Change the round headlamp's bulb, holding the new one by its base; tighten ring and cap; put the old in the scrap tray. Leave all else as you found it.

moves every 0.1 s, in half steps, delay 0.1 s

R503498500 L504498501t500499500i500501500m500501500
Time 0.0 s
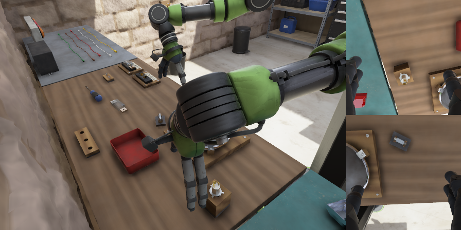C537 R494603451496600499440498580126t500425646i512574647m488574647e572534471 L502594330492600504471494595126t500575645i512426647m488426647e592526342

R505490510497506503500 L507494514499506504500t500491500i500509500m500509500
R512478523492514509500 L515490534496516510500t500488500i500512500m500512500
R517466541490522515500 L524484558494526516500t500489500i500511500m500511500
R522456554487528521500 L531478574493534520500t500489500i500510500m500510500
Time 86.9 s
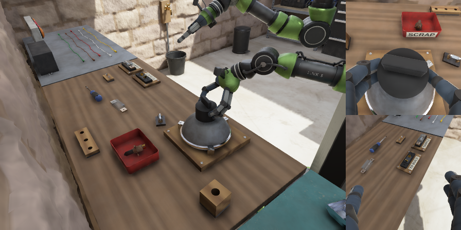C537 R511574501429565529538500593126t500425646i512574647m488574647e632571475 L524609410435569468456501590064t500541645i512460646m488459646e645570373

L505500494500550500500
L505500494500550500500
L505500494500550500500
L505500494500550500500
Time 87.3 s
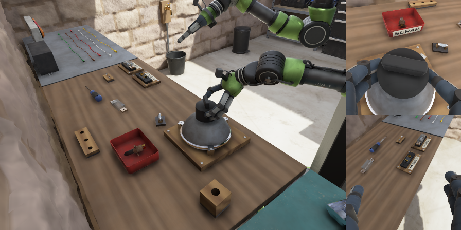C537 R511574501429565529538500593126t500425646i512574647m488574647e632571475 L524610410428569488484501599064t500541645i512460646m488459646e648570370

L505500494500550500500
L504500493500550500500
L504500493500550500500
L504500493500550500500
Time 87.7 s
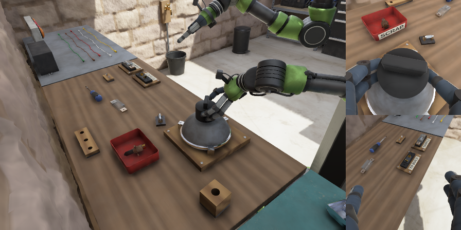C537 R511574501429565529538500593126t500425646i512574647m488574647e632571475 L524610410428569509513501599064t500541645i512460646m488459646e647570369

L504500493500550500500
L504500493500550500500
L502500494498550499500
L502500494498548499500
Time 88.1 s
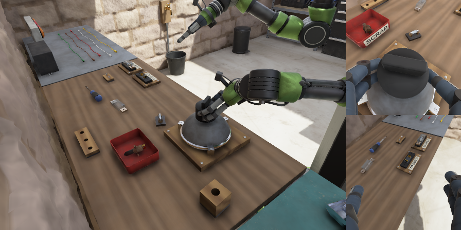C537 R511574501429565529538500593126t500425646i512574647m488574647e632571475 L524610409433568530542501591064t500541645i512460646m488459646e640569369

L502500494498538499500
L502500494498528499500
L504500495498520499500
L504500495500516500500
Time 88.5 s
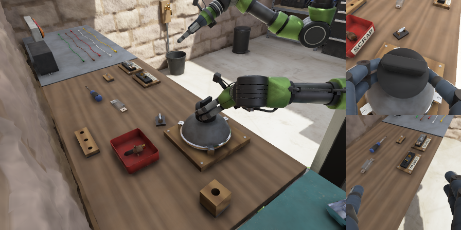C537 R511574501429565529538500593126t500425646i512574647m488574647e632571475 L524610409442568545562501578064t500540645i512460646m488459646e632567368

L504500495500516500500
L504500495500516500500
L504500495498516499500
L504500495498516499500
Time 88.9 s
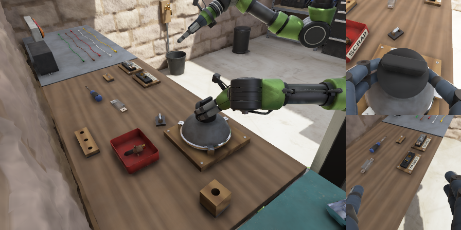C537 R511574501429565529538500593126t500425646i512574647m488574647e632571475 L524610409447568551570501572064t500540645i512459646m488459646e628566367

L504500495498516499500
L504500495498516499500
L504500495500516500500
L504500495500516500500
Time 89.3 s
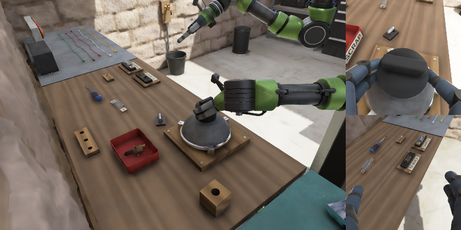C537 R511574501429565529538500593126t500425646i512574647m488574647e632571475 L524610409452568555576501565064t500540645i512459646m488459646e623565367

L504500495500516500500
L503500497498516499500
L503500497498516499500
L504498498500498500500
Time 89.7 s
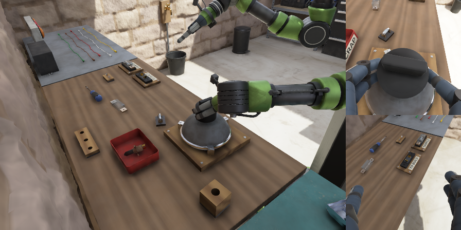C537 R511574501429565529538500593126t500425646i512574647m488574647e632571475 L524610409458568560582501557064t500540645i512459646m488459646e619563367

hold
L504498498
L504498498500498500500
hold
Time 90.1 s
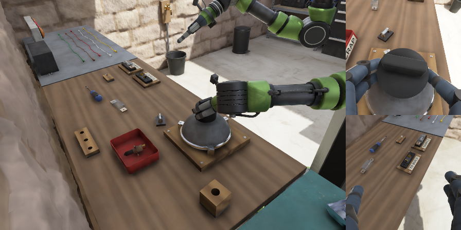C537 R511574501429565529538500593126t500425646i512574647m488574647e632571475 L524610409458568560582501557064t500540645i512459646m488459646e619563367

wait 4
Lt500466490i500530493m500530493
Lt500483497i500515498m500515498
Lt500501500i500500501m500500501
Lt500502500i500498500m500499500
L503498500500498500500t500503500i500498500m500498500
L503500500500492500500t500503500i500497500m500497500
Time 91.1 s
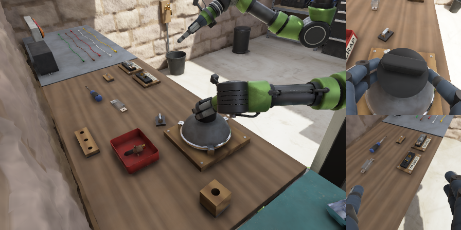C537 R511574501429565529538500593126t500425646i512574647m488574647e632571475 L524610409458568560582501557069t500543645i512457647m488456647e619563367

L503500500500482500500t500508500i500493500m500493500
L504500501500472500500i500493500m500493500
L503498503500462500500i500496500m500496500
L505498504500456500500m500499500
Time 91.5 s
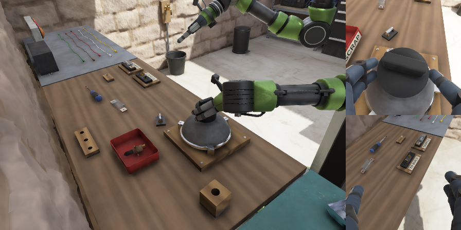C537 R511574501429565529538500593126t500425646i512574647m488574647e632571475 L524610409452568555575501566082t500550645i512451647m488450647e623564367

L506498502500454500500t500500501
L506498502499454502500
L504498501500454503500
L503498503500454503500
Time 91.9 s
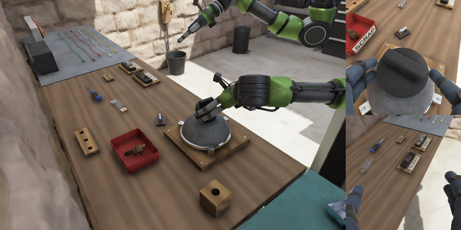C537 R511574501429565529538500593126t500425646i512574647m488574647e632571475 L524610409439569540555501583083t500551646i512450647m488450647e633568368

L503498503502454501500
L505498504502454501500
L503498503500454500500
L505500504500454500500
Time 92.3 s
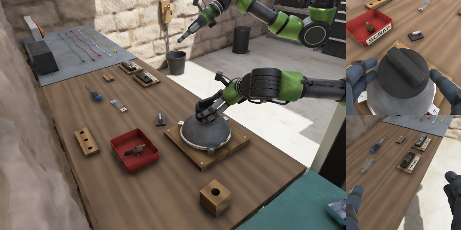C537 R511574501429565529538500593126t500425646i512574647m488574647e632571475 L524610409430568522531501595083t500550646i512450647m488450647e642570369

L503498503500454500500
L503498503500454503500
L502498504500454503500
L502498504499454502500
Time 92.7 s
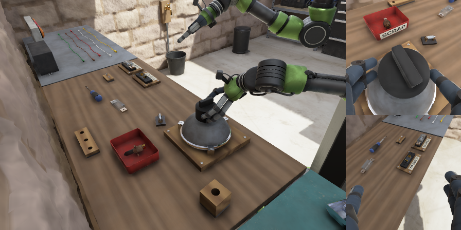C537 R511574501429565529538500593126t500425646i512574647m488574647e632571475 L524610409427568502504501600083t500550646i512450647m488450647e647570369

L502498504500454500500
L502498504500454500500
L502498504502454501500
L502498504502454501500
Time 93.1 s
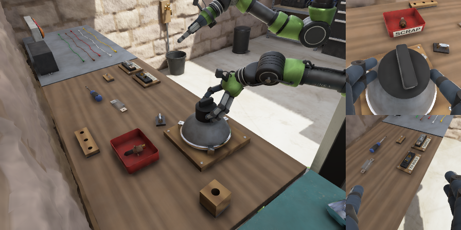C537 R511574501429565529538500593126t500425646i512574647m488574647e632571475 L524610410429568482477502597083t500550646i512450647m488450647e648570370

L500498503502454501500
L500498503500454500500
L500498503500454500500
L500498503500452500500
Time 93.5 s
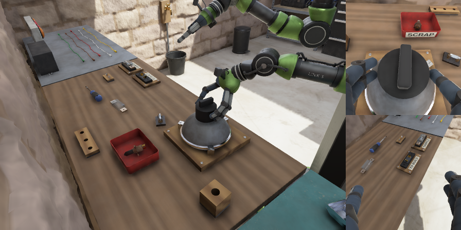C537 R511574501429565529538500593126t500425646i512574647m488574647e632571475 L524610410436568464452501588083t500550646i512450647m488450647e645570373

L499496502499454502500
L499496502500468503500
hold
hold
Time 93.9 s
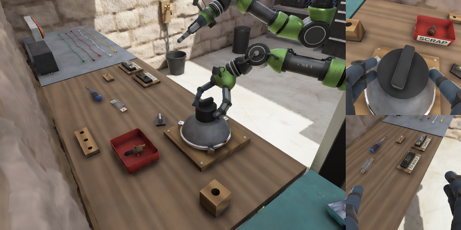C537 R511574501429565529538500593126t500425646i512574647m488574647e632571475 L523610410446568450433501574083t500550646i512450647m488450647e639568379

hold
hold
L504498498t500496500i500504500m500504500
L506498500
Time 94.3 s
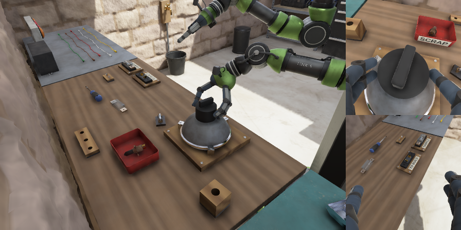C537 R511574501429565529538500593126t500425646i512574647m488574647e632571475 L523610410446568450432501573083t500550646i512450647m488450647e638568379

Lt500496500i500504500m500504500
Lt500496500i500504500m500505500
Lt500496500i500504500m500505500
Lt500496500i500504500m500505500
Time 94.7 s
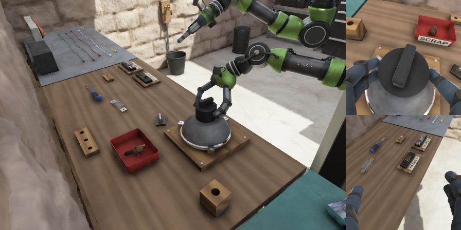C537 R511574501429565529538500593126t500425646i512574647m488574647e632571475 L524610410446568450432501573073t500545646i512455647m488455647e639568379

Lt500496500i500505500m500505500
Lt500501500i500505500m500505500
Lt500500499i500500499m500500499
L503498500500502500500t500486498i500509499m500510499
L503498500500514500500t500471494i500520497m500520497
L504500498500530500500t500462489i500528494m500529494
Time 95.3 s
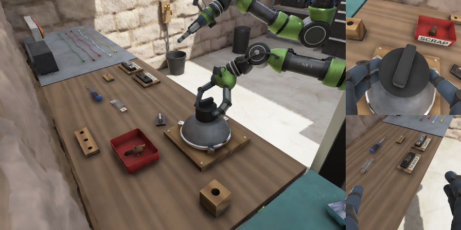C537 R511574501429565529538500593126t500425646i512574647m488574647e632571475 L524610410446568450433501574067t500543645i512459646m488459646e639568379

L507498495500542500500i500529494
L508498494500546500500t500463489i500531493m500531493
L508498494500546500500t500464489
L505498494500546500500
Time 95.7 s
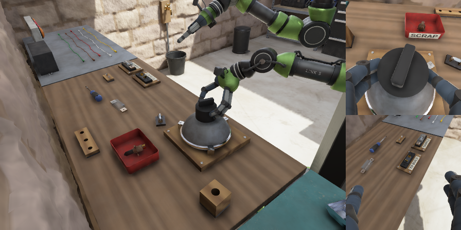C537 R511574501429565529538500593126t500425646i512574647m488574647e632571475 L524610410436568463451501587064t500541645i512459646m488459646e643570375

L505498494500546500500
L505498494502548501500
L505498494502548501500
L505498494502548501500
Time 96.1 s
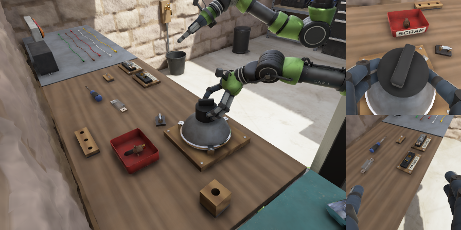C537 R511574501429565529538500593126t500425646i512574647m488574647e632571475 L524610410429568482477501597064t500541645i512459646m488459646e648570371

L505498494500546500500
L504498495500546500500
L504498495500548500500
L504498495500548500500
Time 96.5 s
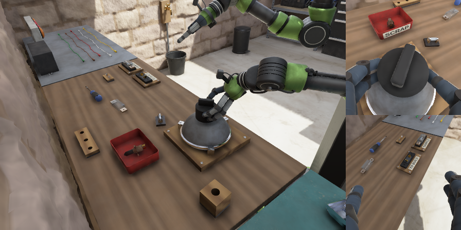C537 R511574501429565529538500593126t500425646i512574647m488574647e632571475 L524610410427568502504501600064t500540645i512459646m488459646e648570369

L504498495501548498500
L504498495501546498500
L504498495501546498500
L504498495502546501500
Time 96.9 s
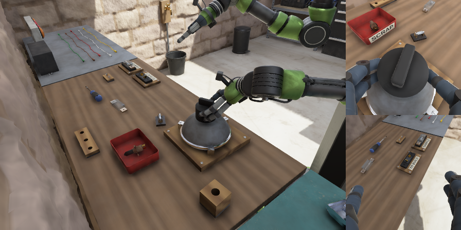C537 R511574501429565529538500593126t500425646i512574647m488574647e632571475 L524610410430568522531501595064t500540645i512459646m488459646e644570369

L504498498502536501500
L504496498500524500500
L506496500501514498500
L506496500501512498500
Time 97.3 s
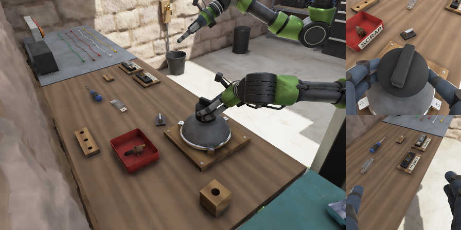C537 R511574501429565529538500593126t500425646i512574647m488574647e632571475 L524610409436568535549501587064t500540645i512459646m488459646e638569368

L506496500500510500500
L506496500500512500500
L504496501500510500500
L504496501501512498500
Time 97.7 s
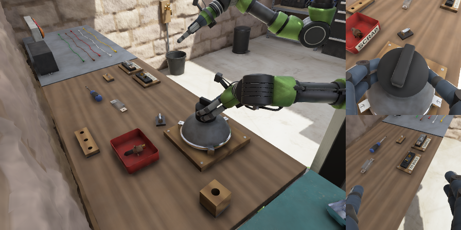C537 R511574501429565529538500593126t500425646i512574647m488574647e632571475 L524610409438568539554501584064t500540645i512459646m488459646e636569368

L506496500501512498500
L506496500501512498500
L504496501500510500500
L503498500500500500500
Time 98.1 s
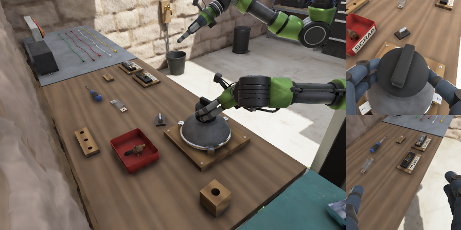C537 R511574501429565529538500593126t500425646i512574647m488574647e632571475 L524610409440568543559501581064t500540645i512459646m488459646e634568368

hold
hold
hold
hold
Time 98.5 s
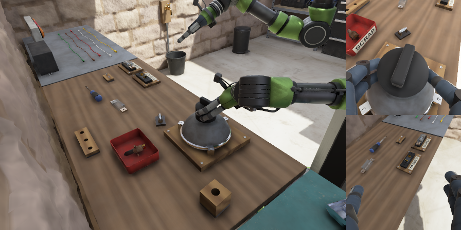C537 R511574501429565529538500593126t500425646i512574647m488574647e632571475 L524610409440568542558501581064t500540645i512459646m488459646e634568368

Lt500466491i500530494m500530494
Lt500483497i500515498m500515498
Lt500501500i500500501m500500501
Lt500502500i500498500m500498500
Lt500503500i500498500m500498500
Lt500503500i500497500m500497500
L504494498t500509500i500492500m500492500
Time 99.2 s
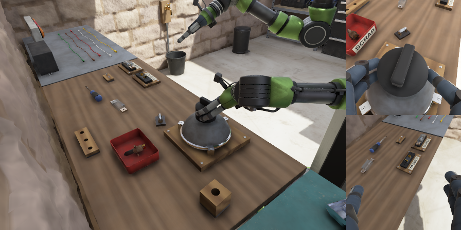C537 R511574501429565529538500593126t500425646i512574647m488574647e632571475 L524610409440568542558501581070t500543645i512456647m488456647e634568368

L511472494t500516501i500484500m500483500
L520446486t500518501i500483500m500483500
L534420476502496501500
L543406469502492501500t500507500m500495500
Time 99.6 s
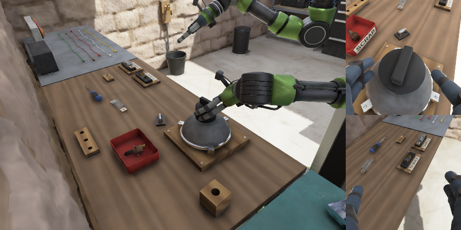C537 R511574501429565529538500593126t500425646i512574647m488574647e632571475 L525606408440568542558501581098t500557646i512442647m488442647e635568368

L557400462503484503500
L565400456503476503500
L570406453505470504500
L570412453503468505500
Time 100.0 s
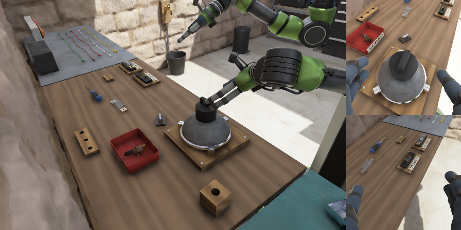C537 R511574501429565529538500593126t500425646i512574647m488574647e632571475 L534590402436567538552500586110t500564646i512437647m488437647e645570367

L562426459503470505500
L551440465502476504500
L532462478502484501500
hold
